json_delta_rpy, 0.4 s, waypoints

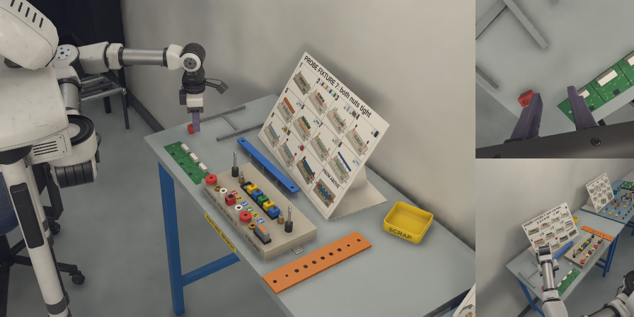R 627 192 70, 0 0 -100, -31 -95 0, 36. Base. Camera 178 -1259 1097, 30 74 -61, 93 -37 0

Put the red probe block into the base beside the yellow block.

{"arm": {"position": {"x": 3.8, "y": 59.6, "z": -9.5}, "rotation": {"roll": 0.2, "pitch": -0.2, "yaw": 12.1}}}
